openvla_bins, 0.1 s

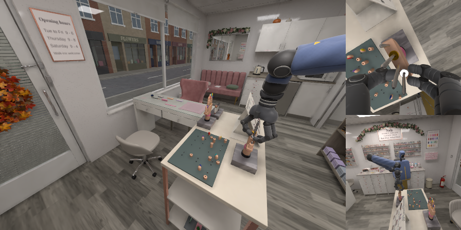R 409 112 588, 0 88 47, 39 43 -81, 18, tips 0 -22 159, 15 19 160, -15 19 160. Camera 1413, 0 -88 -47

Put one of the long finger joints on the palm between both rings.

128 126 127 128 128 128 32 128 128 128 128 128 128 128 128 128
